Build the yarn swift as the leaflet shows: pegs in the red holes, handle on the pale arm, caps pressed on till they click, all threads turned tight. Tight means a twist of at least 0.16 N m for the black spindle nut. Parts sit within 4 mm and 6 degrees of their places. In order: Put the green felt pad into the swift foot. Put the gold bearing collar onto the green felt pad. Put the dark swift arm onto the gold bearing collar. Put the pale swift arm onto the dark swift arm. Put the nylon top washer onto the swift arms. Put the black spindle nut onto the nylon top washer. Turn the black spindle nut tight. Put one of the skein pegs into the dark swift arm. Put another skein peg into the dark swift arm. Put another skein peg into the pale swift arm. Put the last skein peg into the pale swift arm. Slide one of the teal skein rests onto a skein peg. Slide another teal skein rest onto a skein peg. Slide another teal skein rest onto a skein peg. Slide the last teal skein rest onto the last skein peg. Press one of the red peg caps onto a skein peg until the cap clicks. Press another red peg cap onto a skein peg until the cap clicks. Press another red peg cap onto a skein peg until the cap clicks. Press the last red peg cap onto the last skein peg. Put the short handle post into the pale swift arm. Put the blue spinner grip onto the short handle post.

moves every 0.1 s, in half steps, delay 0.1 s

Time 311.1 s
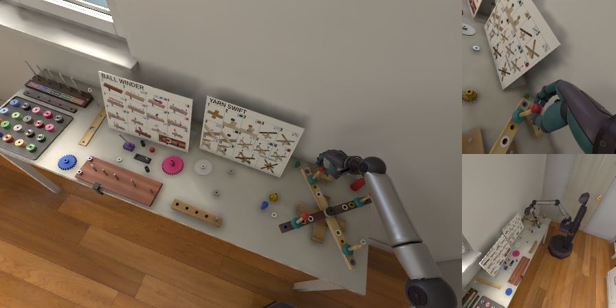C559 R616719362500600500466500594018t515532623i523565625m506565624r490540563l479539557e635661249

Rl501501498
Rt501511497r500501497l500500498
Rl500500498
hold
Ri499493499m500494498r500501497l500501498
R499500497t501514496i499492498m500493498r500501498
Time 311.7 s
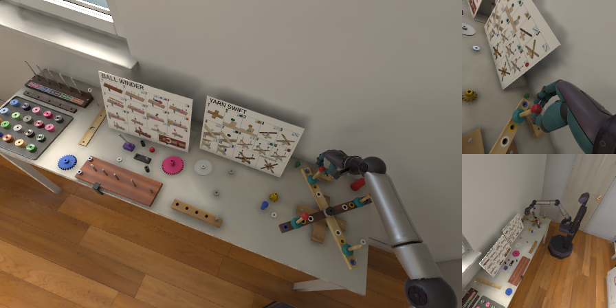C559 R616719362500600500466500594018t515532623i523564625m506564625r490541559l479539553e635661249

R499506497t502521493i499488497m500490496
R499514497t502525490i498487495m500488495r500501499l500501499
R500522500t503529488i498485495m499486494
R499524502t503530486i497484494m499485493r500501499l500501499
R499526502t504532485i498483494m499484493
